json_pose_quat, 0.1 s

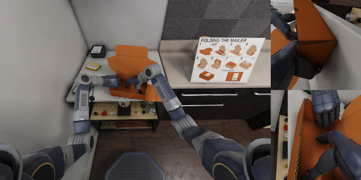R 545 3 19, 1 -2 -100, 55 84 -1, 96, tips 16 -15 122, 21 105 124, 4 106 125, -12 106 122, -28 103 103. L 604 129 24, 71 -13 -70, 14 99 -4, 6, tips 15 -35 124, 21 -56 124, 4 -57 125, -12 -58 122, -27 -57 110. Base. Camera 111 -1 553, 63 -1 -78, -2 -100 0
{"right": {"position": [0.545, 0.003, 0.019], "rotation": [0.007, 0.285, 0.959, -0.006], "gripper": 0.096, "thumb": [0.016, -0.015, 0.122], "index": [0.021, 0.105, 0.124], "middle": [0.004, 0.106, 0.125], "ring": [-0.012, 0.106, 0.122], "little": [-0.028, 0.103, 0.103]}, "left": {"position": [0.604, 0.129, 0.024], "rotation": [0.387, 0.056, 0.919, -0.047], "gripper": 0.006, "thumb": [0.015, -0.035, 0.124], "index": [0.021, -0.056, 0.124], "middle": [0.004, -0.057, 0.125], "ring": [-0.012, -0.058, 0.122], "little": [-0.027, -0.057, 0.110]}, "base": [0.000, 0.000, 0.000]}

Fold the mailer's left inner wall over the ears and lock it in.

{"right": {"position": [0.543, 0.003, 0.019], "rotation": [0.008, 0.285, 0.959, -0.006], "thumb": [0.016, -0.012, 0.123], "index": [0.021, 0.105, 0.125], "ring": [-0.012, 0.107, 0.122], "little": [-0.028, 0.105, 0.102]}, "left": {"position": [0.603, 0.129, 0.022], "rotation": [0.402, 0.057, 0.912, -0.054], "gripper": 0.000, "thumb": [0.016, -0.045, 0.121], "index": [0.021, -0.055, 0.124], "middle": [0.004, -0.056, 0.124], "ring": [-0.012, -0.057, 0.121], "little": [-0.027, -0.056, 0.108]}}
